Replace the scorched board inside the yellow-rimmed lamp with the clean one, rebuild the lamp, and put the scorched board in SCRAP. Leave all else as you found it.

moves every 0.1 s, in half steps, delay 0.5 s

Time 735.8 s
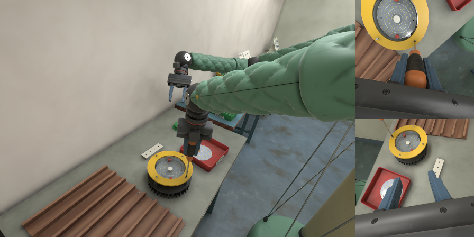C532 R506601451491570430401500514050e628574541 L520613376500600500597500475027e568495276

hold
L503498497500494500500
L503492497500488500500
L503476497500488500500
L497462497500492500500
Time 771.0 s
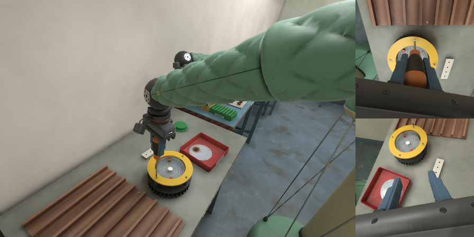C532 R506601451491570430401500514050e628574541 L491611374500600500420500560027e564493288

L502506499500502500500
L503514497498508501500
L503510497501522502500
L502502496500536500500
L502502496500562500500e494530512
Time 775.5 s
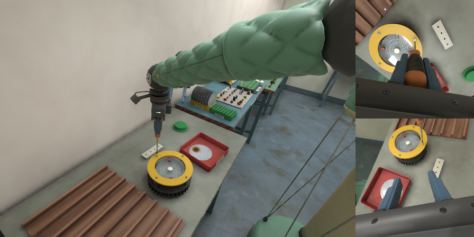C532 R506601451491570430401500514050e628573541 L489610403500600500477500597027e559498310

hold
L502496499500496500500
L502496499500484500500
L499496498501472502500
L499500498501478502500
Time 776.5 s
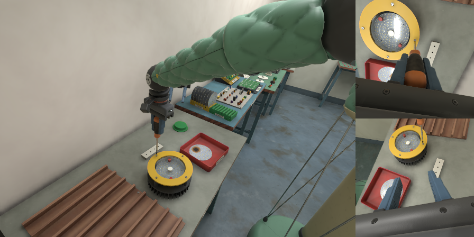C532 R506601451491570430401500514050e628574541 L489610403500600501420500559027e559496312

L503502497501566502500
L503502497501594502500e496540508
L502502496501608502500
L503502497501612502500e498538507
L502502496500610500500
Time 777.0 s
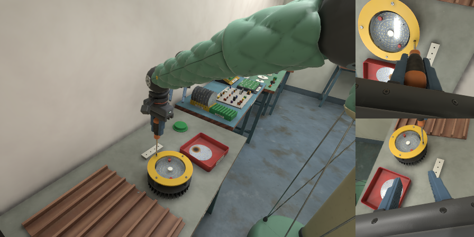C532 R506601451491570430401500514050e627574541 L489612403501600500426500567027e558497313

L503502497500610500500e499538508
L502502496503612500500
L503502497503614500500e499532508
L503502497501614502500
L504502499501610502500e497534515
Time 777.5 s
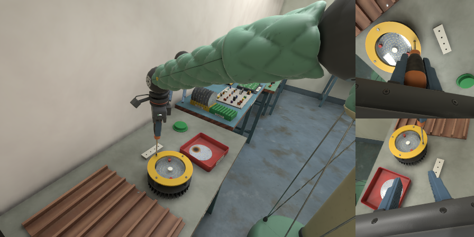C532 R506601451491570430401500514050e627574541 L489612402500600500502500600027e559502310

L503502497500612500500
L503502497500612500500e499534514
L503502497500614500500
L503502497502612499500e500532513
L503502497503612500500
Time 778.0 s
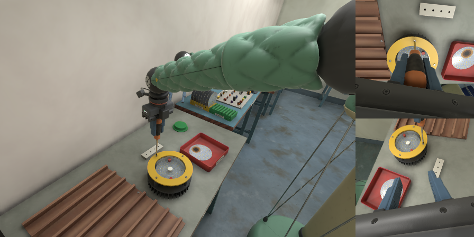C532 R506601451491570430401500513050e627574541 L489612402500600500580500560027e559504308

L503502497501614502500e499530514
L503502497500610500500e500528516
L503502497500614500500e498524520
L503502497500612500500
L503502497502612499500e500526516
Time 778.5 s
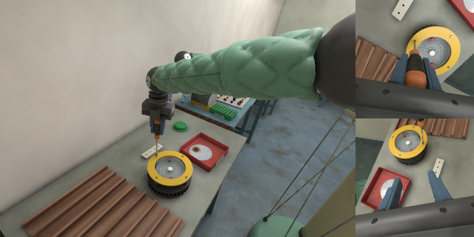C532 R506601451491570430401500514050e627574541 L489612402500600500590499456027e559509307

L502502496502610499500
L503500497503606500500e500522513
L505492496501564502500
L503484497501512502500
L503482497500456500500
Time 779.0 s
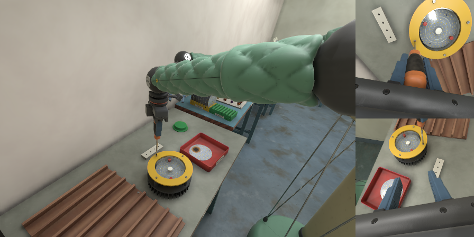C532 R506601451491570430401500514050e627574541 L489612403500600499512499401027e559511306

L503488497500414500500e496508524
L503494497500396500500e496508527
L502494499500392500500
L502496496500388500500e498510523
L502498496500388500500
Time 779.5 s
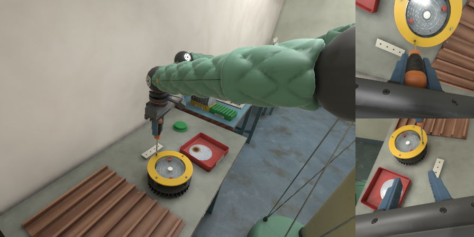C532 R506601451491570430401500514050e628574541 L489611402500600500461500408027e559510305

L503496497500392500500e496508527
L503498497500390500500
L503496497500390500500e497502525
L502496496500392500500
L502494499500390500500e496506529
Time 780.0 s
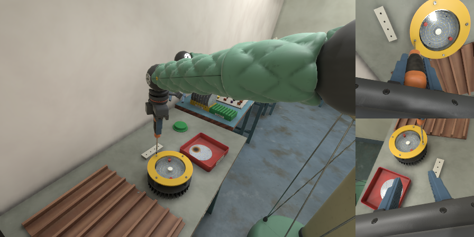C532 R506601451491570430401500514050e628574541 L489610402500600500552500414027e559508305

L503498497500390500500
L503494497500392500500e496504527
L503496497500390500500
Re484504487 L502494499500392500500e497504528
L503498497500390500500
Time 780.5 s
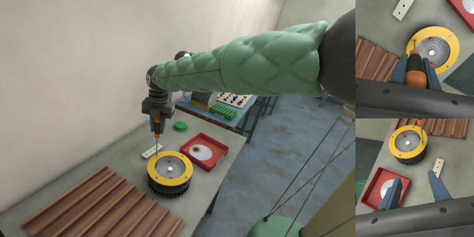C532 R506601451491570430401500514050e628574541 L489610402500600500600500496027e559505307

L503496497500390500500e497502528
L504496499500390500500
L502494499500390500500e495506532
L503496497500390500500
L500494497500392500500e497502531
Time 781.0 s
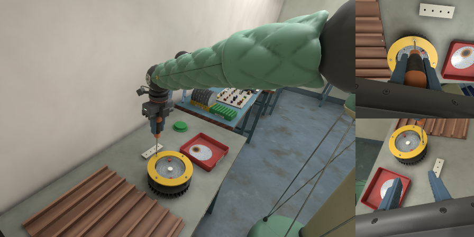C532 R506601451491570430401500513050e628574541 L489611402500600500558500581027e559502308

L503496497500392500500
L502496499498392501500e498502532
L504498499498398501500
L502494499501436502500
hold
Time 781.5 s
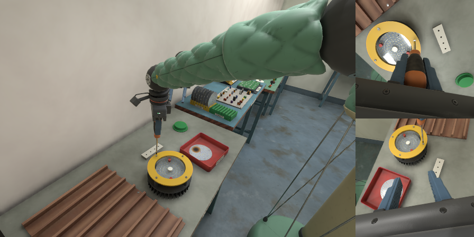C532 R506601451491570430401500514050e628574541 L489611402500600500464500593027e559498311

L502496496500496500500
hold
hold
L503506497500504500500e496524524
L506514498500510500500
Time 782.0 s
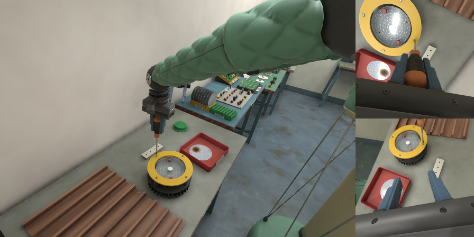C532 R506601451491570430401500513050e627574541 L489610403500600500409500541027e559494313

L506510498500520500500
L503502497500536500500
L502502496502564499500e496540511
L502502496502590499500
L503502497500604500500e498544504
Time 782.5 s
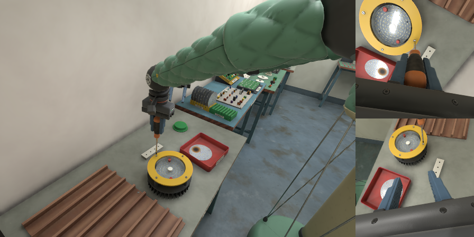C532 R506601451491570430401500514050e627573541 L489611402500600500409500541027e559494314

L503502497500608500500e498542507
L503502497500608500500
L502502496502608499500e499540506
L502502496500608500500
L503502497500610500500e499538508
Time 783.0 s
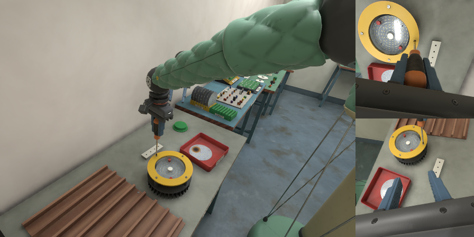C532 R506601451491570430401500514050e627573541 L489612402500600500443500582027e559499312

L503502497501608502500e497534513
L502502496502604499500
L503502497500608500500e497536515
L503502497500608500500
L503502497500608500500e500532513
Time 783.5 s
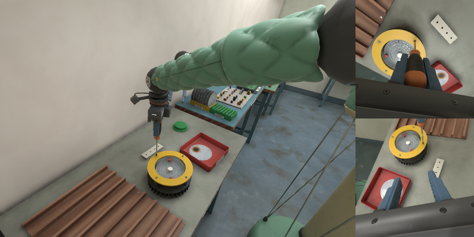C532 R506601451491570430401500514050e628573541 L489612402500600500536500593027e559503309

L503502497500608500500
L503502497500608500500e500528516
L503502497502606499500
L503502497502606499500e498530517
L503502497500606500500
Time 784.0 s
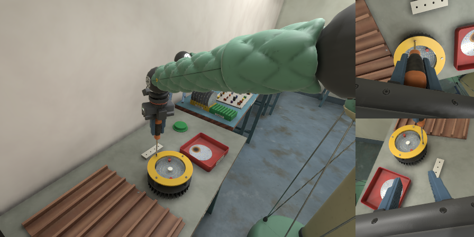C532 R506601451491570430401500513050e627574541 L489612402500600500597500525027e559507307

L503502497500608500500e498526520
L503502497500608500500
L503502497500608500500e500528516
L503502497502606499500e500528516
L503502497502608499500
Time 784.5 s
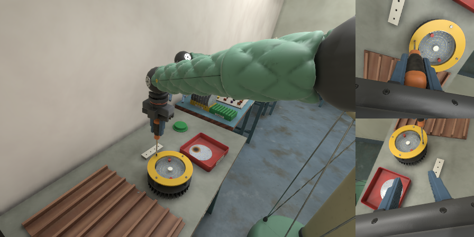C532 R506601451491570430401500514050e627573541 L489612402500600500576500435027e559509307

L503500497500600500500e500526516
L503492497500562500500
L503484497500512500500
L503482497500456500500e498500520
L503488497501414502500e498500520
